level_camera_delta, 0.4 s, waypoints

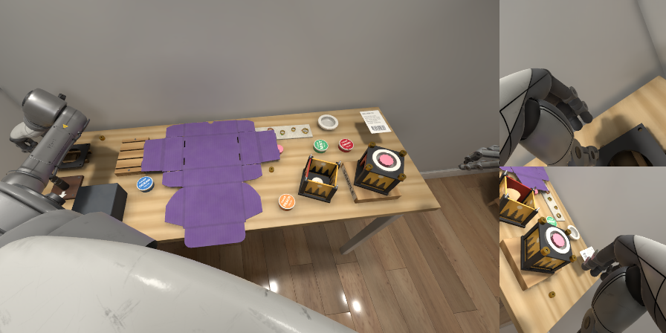R 557 465 264, 16 97 20, -53 -9 85, 104, tips 9 -10 133, 25 112 135, 7 113 135, -11 113 131. L -701 624 493, -14 99 -1, 98 14 11, 30, tips 15 -28 134, 26 -74 136, 7 -73 136, -11 -43 71. Base. Head 24 56. Camera 1511, 0 83 56, 100 0 0

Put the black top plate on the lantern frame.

R500500500i500500500r500500500 L497564514500500500501t500500500i500500500m500500500r500500500 B500500500 E499500
